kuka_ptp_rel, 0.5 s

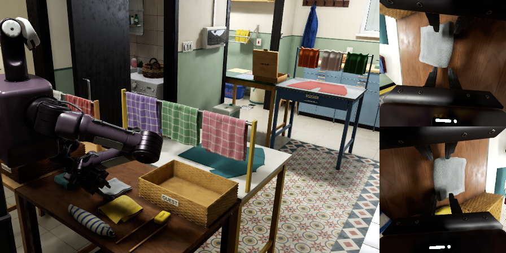R joints 70 39 -128 129 -6 -69 28, 331 -47 59, 56 21 -80, 80 12 59, 31. L joints 38 33 -89 124 -70 -88 76, 317 53 58, 60 -3 -80, -80 -12 -59, 27. Torso joints 785. Base. Camera -319 -1223 839, 66 67 -34, 72 -69 3

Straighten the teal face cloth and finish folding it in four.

R: PTP_REL {A1 -26.70, A2 -0.40, A3 43.19, A4 -3.55, A5 -51.14, A6 2.91, A7 17.87}
R: GRIP(35.3)
L: PTP_REL {A1 -21.69, A2 2.22, A3 30.25, A4 3.72, A5 -3.04, A6 6.03, A7 -20.45}
L: GRIP(35.6)
